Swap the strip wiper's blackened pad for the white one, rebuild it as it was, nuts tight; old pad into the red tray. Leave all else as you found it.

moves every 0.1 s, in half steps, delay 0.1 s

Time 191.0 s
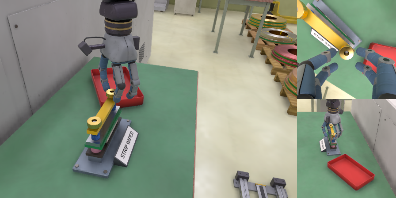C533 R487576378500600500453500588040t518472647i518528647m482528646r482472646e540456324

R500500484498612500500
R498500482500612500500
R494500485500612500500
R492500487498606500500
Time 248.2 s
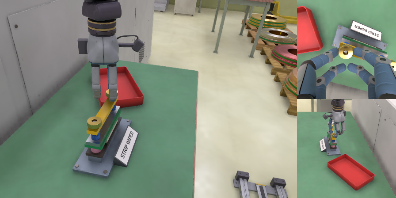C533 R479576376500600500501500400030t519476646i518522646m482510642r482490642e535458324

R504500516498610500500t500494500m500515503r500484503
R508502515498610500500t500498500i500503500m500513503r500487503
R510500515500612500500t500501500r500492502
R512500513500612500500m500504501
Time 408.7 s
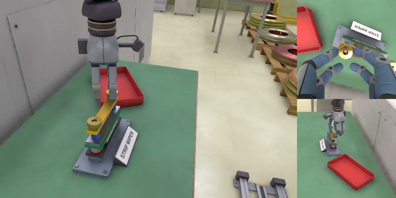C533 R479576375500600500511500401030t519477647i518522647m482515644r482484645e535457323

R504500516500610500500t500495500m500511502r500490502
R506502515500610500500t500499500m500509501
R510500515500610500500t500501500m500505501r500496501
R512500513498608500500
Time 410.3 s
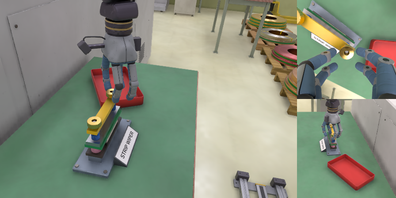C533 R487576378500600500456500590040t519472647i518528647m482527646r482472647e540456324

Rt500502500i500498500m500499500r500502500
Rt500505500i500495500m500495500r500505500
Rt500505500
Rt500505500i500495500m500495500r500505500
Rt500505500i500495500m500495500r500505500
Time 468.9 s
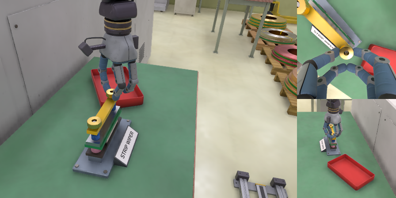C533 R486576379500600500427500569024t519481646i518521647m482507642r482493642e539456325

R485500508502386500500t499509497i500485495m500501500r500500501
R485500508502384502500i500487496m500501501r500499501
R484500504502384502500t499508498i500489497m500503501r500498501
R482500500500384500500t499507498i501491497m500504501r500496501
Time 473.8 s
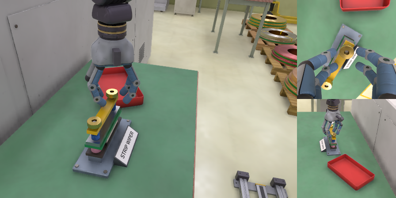C533 R484576371500600500597500523040t518472647i518528646m482528647r482473646e539455321

R482500502500616498500
R484500504500608498500
R490502503500570500500
hold
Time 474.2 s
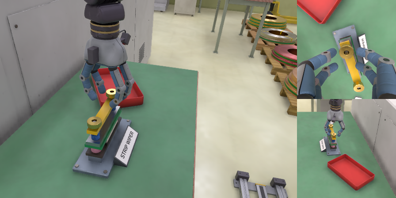C533 R481576372500600500585500447040t518472647i518528646m482528647r482473646e537456321

R500500500500506500500
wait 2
Rt500502500i500499500m500498500r500501501
Rt500505500i500495500m500495500r500504501
Rt500505500i500492500r500508500
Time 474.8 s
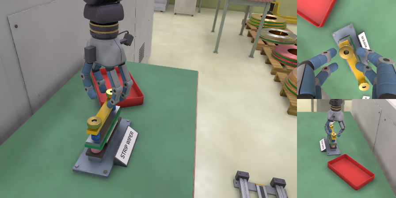C533 R481576372500600500583500444040t518472647i518528646m482528647r482473646e537456321

Rt500505500i500495500m500495500r500505500
Rt500505500i500495500m500495500r500506500
Rt500501500i500499500m500499500r500501500
Rt500504498i500493498m500493498r500507498
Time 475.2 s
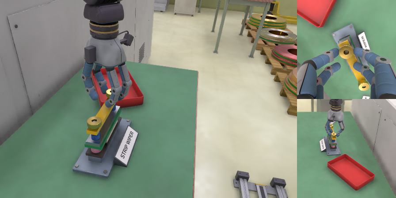C533 R481576372500600500583500444027t518479647i518522647m482521647r482479647e537456321

Rt500508497i500487496m500488496r500512496
R500500500500498500500t500511496i500483494m500485494r500515494
R502500500500490500500
R504500500500478500500t500512496i500483494m500492497r500508497
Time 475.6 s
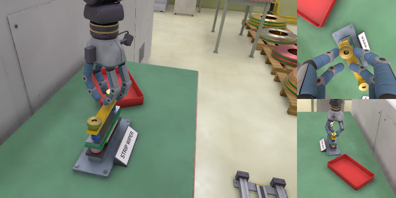C533 R481576372500600500584500445025t518480646i518520646m482509642r482492642e537456322

R506500497500458500500m500496499r500504499
R508498497500438500500t500512496
R514498496500414500500
R516500500500394502500
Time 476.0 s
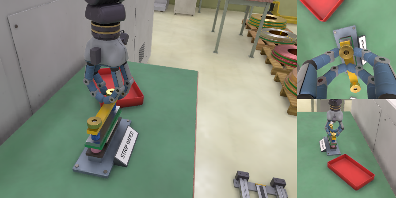C533 R482576372500600500595500469024t519480646i518520646m482507642r482494642e537456321

R516500502500384502500
R517500506502382500500
R515498508502380500500t499511497m500498500r500502500
R514498513502380500500t499510497i500484495m500499500r500501500
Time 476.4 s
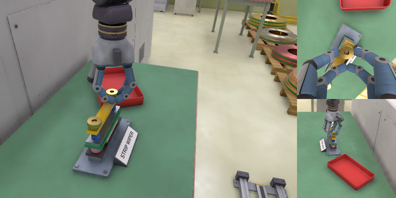C533 R485576372500600500590500543024t519480646i518521646m482507642r482494642e539455321

R510500515500382500500
R508500515500380500500t500508497i501486496m500501500r500499500
R504500518500380500500t500506498i501491497m500505501r500496501
R500500516502380502500m500505502r500495502
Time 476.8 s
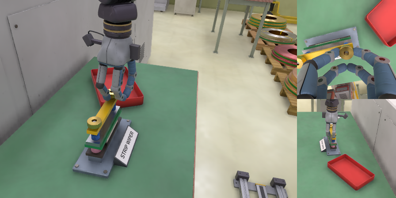C533 R488576375500600500519500598025t519480647i518521647m482508643r482493643e540455323

R498500516502382500500t499505498i501491497
R496500517502382500500t499506498i501490497m500501501r500498501
R490500515500380500500t499508498i501487496m500497499r500503499
R489500513500380500500t499510497i501486496m500495498r500505498
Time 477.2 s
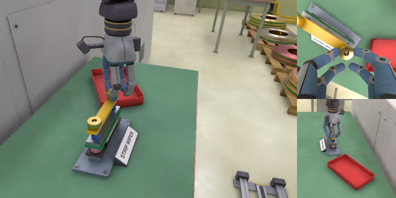C533 R487576378500600501440500580025t519480647i518521646m482512644r482489644e539456324

R485500508500382500500t499507498i501489497m500499499r500501499
R483500506502382500500i501489497
R482500504502380500500t500505499i501492498m500504502r500496502
R482500500502380500500t500504499i501494498m500505502r500495502
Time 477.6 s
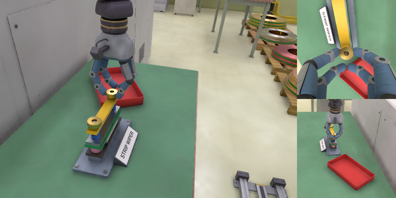C533 R484576380500600500401500511024t519480647i518520646m482510643r482491643e537458325

R482500498500382502500i501494498
R483500492500382500500i501495499m500503501r500497501
R485500490502380502500i502495498
R486500485502380502500t499505498i502495499
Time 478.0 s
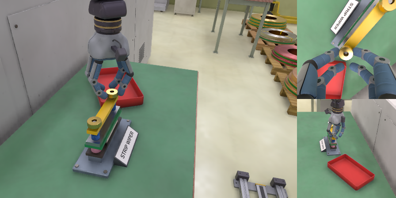C533 R480576379500600500425500434025t519479647i518520647m482514645r482487645e535458325

R492498483500382500500i502495498
R494500483500382500500t499506498i502494499
R498500482502382500500t500508498i502492498m500497499r500503499
R500500482502386502500t500510497i502489497m500494498r500506498
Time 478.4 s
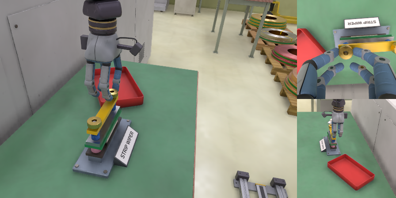C533 R479576376500600500498500400026t519479647i518520647m482515645r482486645e535458324

R504500485500404500500t500510496i502487495m500493497r500507497
R505500489500428500500i502488496m500496498r500504498
R503500494500460500500t499509496i502489496
Rt499508498i502490497m500501501r500499501
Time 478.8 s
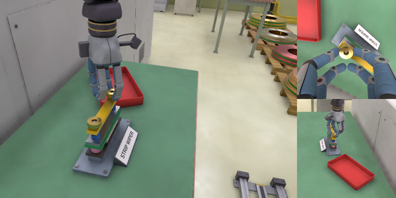C533 R479576373500600500556500417024t519479647i518520646m482509643r482492643e536457322

Rt499510497i502489496m500500501r500501500
Rt499512496i502485495m500497499r500503499
Rt499509497i502489497m500497499r500503499
R498500500500506500500t500503499i501496499m500500499r500500499
R498500502500514500500t500499500i500501500m500502500r500498500
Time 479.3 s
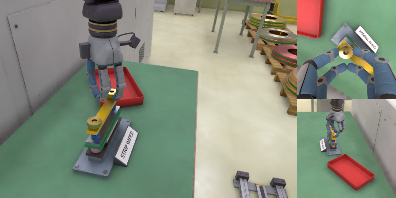C533 R480576373500600500557500418024t518479647i518520646m482508643r482494643e536457322

R498500504500528500500r500497501
R497500506500544500500t500499500i500501500m500502501
R497500510500572500500t500499500i500501500m500502501r500497501
R498500514498598500500t500497500i500503500m500504501r500496501
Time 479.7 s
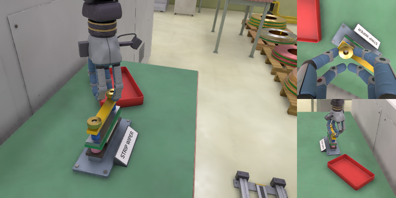C533 R479576374500600500536500407028t519477647i518522647m482510643r482491643e536457323

R500500516498612500500t500493500i500507500m500511502r500489502
R502500518498614500500m500514502r500485502
R506500515500614498500t500497500i500504500m500513502r500486502
R510500515500614498500m500509502r500490502
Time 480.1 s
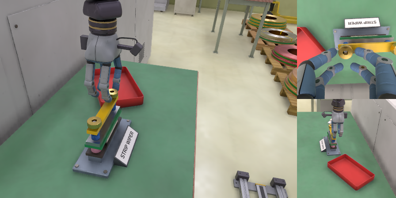C533 R479576377500600500470500405039t519471647i518527647m482518645r482483645e535458324

R512500513500616500500t500501500
R515500510498616500500m500503501
R515500506498614500500
R517502504500614500500m500501500r500499500
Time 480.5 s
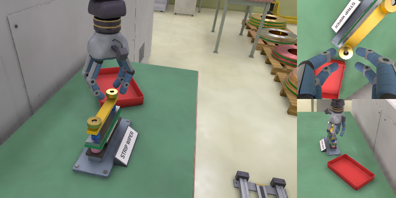C533 R482576380500600500406500465040t519471647i518528647m482527647r482473647e537458326

R518500500500614500500
R518500498498616500500
R515500494498616500500
R513502490500614500500
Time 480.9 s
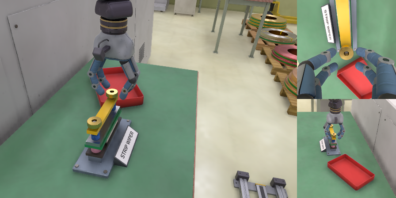C533 R485576380500600500410500543040t519471647i518528647m482528647r482472647e539457325

R513500486500614500500
R509498487498608500500
R505500491498570498500
R502500496500528498500
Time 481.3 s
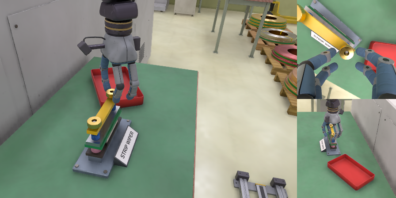C533 R487576377499600500464500593040t519471647i518528647m482528647r482472647e540456324

hold
hold
Rt500503500i500498500m500498500r500502500
Rt500506500i500495500m500495500r500505500
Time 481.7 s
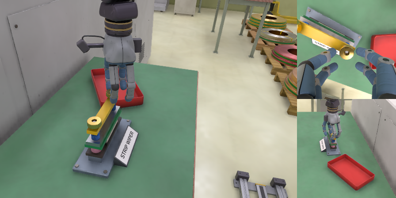C533 R488576377500600500469500595040t519472647i518528647m482528647r482472647e540456323

Ri500495500
Rt500506500i500495500m500495500r500505500
Rt500506500i500495500m500495500r500505500
Rt500502500i500498500m500498500r500502500
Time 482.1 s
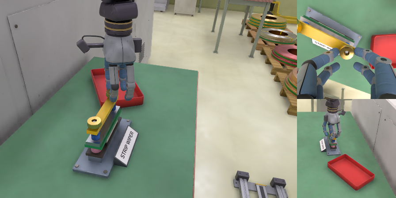C533 R488576377500600500469500595028t519479647i518523647m482522647r482478647e540456323

Rt500504498i500494498m500495498r500505498
Rt500508496i500487495m500489496r500511496
Rt500512495i500483493m500485494r500515494
R500500502500492500500t500511496
